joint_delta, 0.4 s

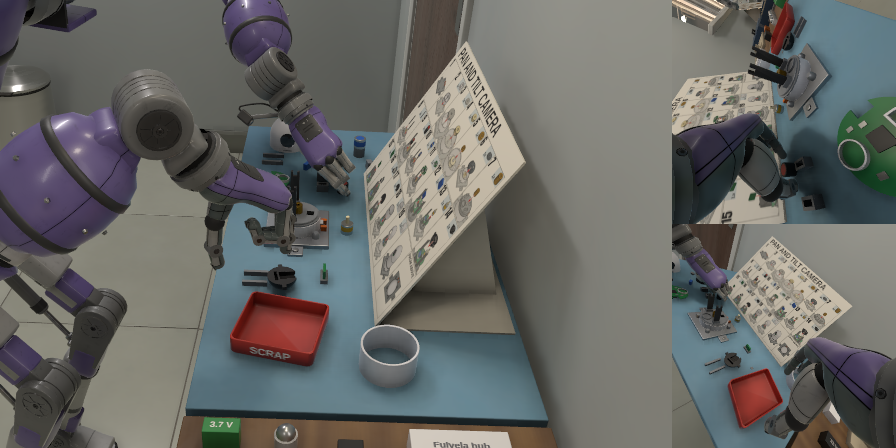R joints 73 50 -20 108 68 -87 -2, 536 -246 153, 0 0 -100, 82 57 -1, 46, tips 15 5 124, 15 88 125, 7 44 74, -10 40 66. L joints 119 52 -114 111 27 -36 24, 577 166 19, 49 28 -83, -50 87 0, 20, tips 15 -22 124, 15 -71 125, 6 -43 74, -10 -40 66. Torso joints 351. Base. Camera 721 -887 633, -11 83 -55, 98 17 6

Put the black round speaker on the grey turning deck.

Rt500500500i500500500m500500499r500500500 L500501500500500501500494t500496500i500504500m500500500r500500500
